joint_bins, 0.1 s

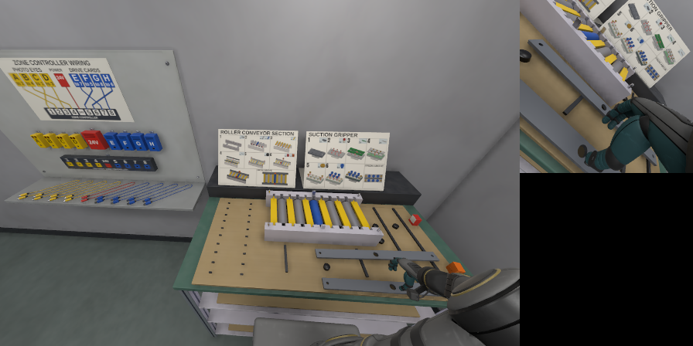R joints 81 14 19 127 58 32 -110, 307 -279 86, 0 -2 -100, 100 -5 0, 48, tips 12 9 104, 17 69 106, 3 69 105. Torso joints 578. Base. Camera 26 163 714, 80 5 -60, 6 -100 0

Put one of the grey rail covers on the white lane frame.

128 129 128 128 128 128 127 152 128 128 128 128 128 128 128 128 128 128 128 128 128
